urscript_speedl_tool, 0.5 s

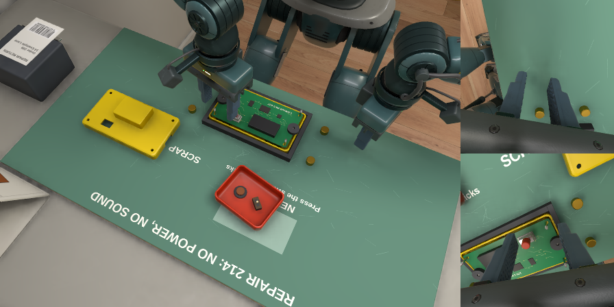R -19 542 400, 0 100 0, -76 1 65, 52. L 250 564 346, 0 100 0, -69 0 -73, 28. Base. Camera 617, 0 88 48, 100 0 0

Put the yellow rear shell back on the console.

speedl(in_tool([0.162, 0.167, 0.011, -0.01, 0.00, 1.78]), a=5) # right
rq_move(0) # right
speedl(in_tool([0.000, 0.000, 0.000, 0.00, 0.00, 0.00]), a=5) # left
rq_move(190) # left
set_base([0.000, 0.000, 0.000])
